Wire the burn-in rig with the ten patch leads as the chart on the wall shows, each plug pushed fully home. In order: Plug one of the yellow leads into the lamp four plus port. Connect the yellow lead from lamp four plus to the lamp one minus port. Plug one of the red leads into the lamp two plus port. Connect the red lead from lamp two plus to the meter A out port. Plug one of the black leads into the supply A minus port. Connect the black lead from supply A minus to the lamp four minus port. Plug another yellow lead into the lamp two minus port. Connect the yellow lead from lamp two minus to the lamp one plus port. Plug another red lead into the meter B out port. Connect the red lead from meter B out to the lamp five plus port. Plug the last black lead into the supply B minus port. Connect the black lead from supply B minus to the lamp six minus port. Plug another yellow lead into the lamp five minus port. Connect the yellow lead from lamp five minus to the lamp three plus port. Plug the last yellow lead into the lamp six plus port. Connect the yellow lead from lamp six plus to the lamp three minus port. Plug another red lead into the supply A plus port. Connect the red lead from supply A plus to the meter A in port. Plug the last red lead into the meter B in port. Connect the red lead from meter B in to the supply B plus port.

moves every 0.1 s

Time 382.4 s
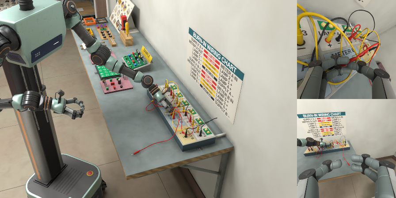C536 R429716531594532515516500401018t500481630i512517631m488517631e299710537 L540779603563557447480446419000t500510629i512498628m488504628e435712653

L494510501
L493500499
L495495499
L496491499499500500500
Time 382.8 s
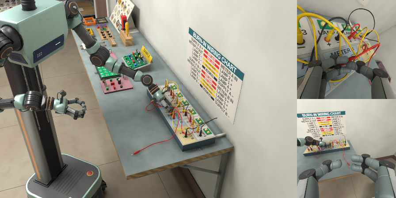C536 R431717531593533515516500401018t500481630i512517631m488517631e299710537 L538778602561559447482446418000t500507629i512496630m488504628e432714655

L496490499496500495500
L498488499493500491500
L499487499491500488500
L499485499490500488500
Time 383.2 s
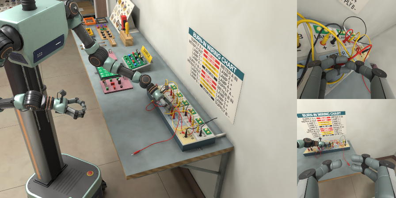C536 R431717531593532515516500401018t500481630i512517631m488517631e299710537 L538773602568545442474440424000t500506630i512494631m488503629e429715657

L498491501491500489500
L500491501491500489500t500486490i500515492m500507495
L501490501492500490500t500489493i500512494m500504497
L502485502495500494500t500492495i500509496m500502499
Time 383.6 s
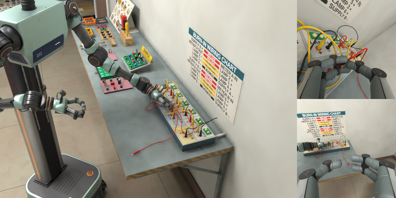C536 R431717531593532515516500401018t500481630i512517631m488517631e299710537 L538770602572529437466436431000t500506630i512494632m488502629e428715657

L503482503m500502498
L504487505t500492494
L505497506
L506506505
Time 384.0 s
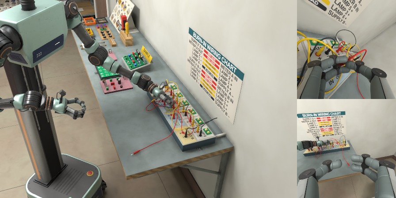C536 R430717531593532515516500401018t500481630i512517631m488517631e299710537 L541766604573527437465436432000t500506630i512494632m488501629e429715659

L504513503
L501514501
L499511500
L497506499
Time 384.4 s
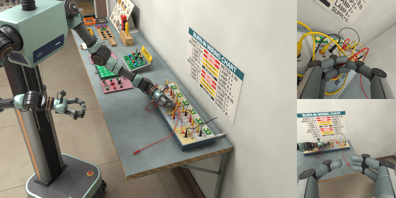C536 R431717531593532515516500401018t500481630i512517631m488517631e299710537 L542772604573527437465436432000t500506630i512494632m488501629e433713656

L495502497
L490500494
L486499491
L484499489
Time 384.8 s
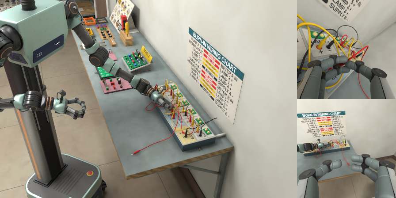C536 R431717531593532515516500401018t500481630i512517631m488517631e299710537 L538772601573528437465436432000t500506630i512494632m488501629e430715656

L484499490
L487499493
L495498495
L508498496
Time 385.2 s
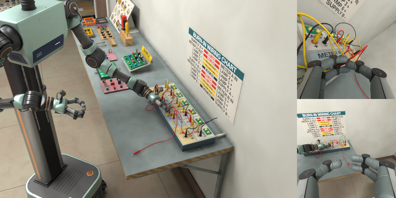C536 R430717531593532515516500401018t500481630i512517631m488517631e299710537 L534772598573527437465436432000t500506630i512494632m488501629e425717656

L518499497
L522499503
L517499511
L508499517
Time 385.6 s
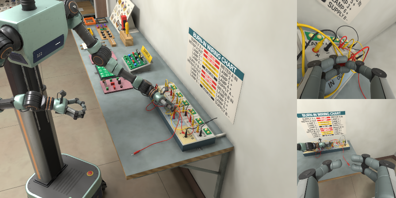C536 R431717530593532515516500401018t500481630i512517631m488517631e299710537 L542772600573527437465436432000t500506630i512494632m488501629e435712653

L499499520
L489499518
L483498510
L480499499
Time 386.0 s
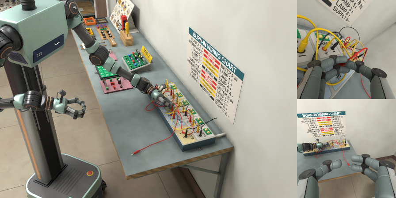C536 R430717531593532515516500401018t500481630i512517631m488517631e299710537 L538772606573528437465436432000t500506630i512494632m488501629e430714658

L482498490
L487499482
L496498480
L508498493
